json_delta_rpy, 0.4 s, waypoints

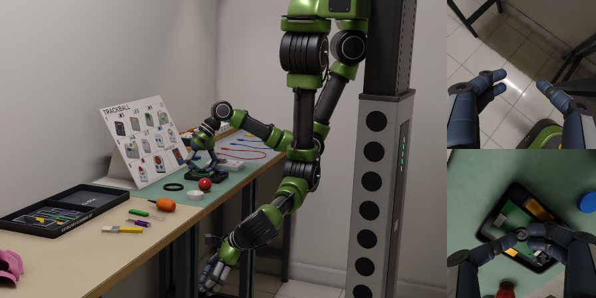R 510 65 821, 0 0 -100, -62 -78 0, 11, tips 0 -14 128, 12 14 131, -12 14 131. L 211 552 659, 44 37 -82, 64 -77 0, 44, tips 0 31 145, 12 -30 147, -12 -30 146. Base. Camera -529 1839 1379, 46 -86 -22, -88 -48 2

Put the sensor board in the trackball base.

{"right": {"position": {"x": 0.7, "y": 0.2, "z": -10.3}, "rotation": {"roll": 0.0, "pitch": 0.0, "yaw": -0.3}, "grip": 0.10, "thumb": {"thumb_x": 0.0, "thumb_y": -1.7, "thumb_z": 0.1}, "index": {"index_x": 0.0, "index_y": 1.8, "index_z": 0.1}, "middle": {"middle_x": 0.0, "middle_y": 1.8, "middle_z": 0.0}}, "left": {"position": {"x": 0.0, "y": -0.6, "z": 0.5}, "rotation": {"roll": 0.1, "pitch": 0.0, "yaw": 0.0}, "thumb": {"thumb_x": 0.0, "thumb_y": -0.4, "thumb_z": 0.0}, "index": {"index_x": 0.0, "index_y": -0.1, "index_z": -0.1}, "middle": {"middle_x": 0.0, "middle_y": -0.4, "middle_z": 0.9}}, "base": {"forward": -0.6, "left": 0.5, "turn_left": 0.0}}
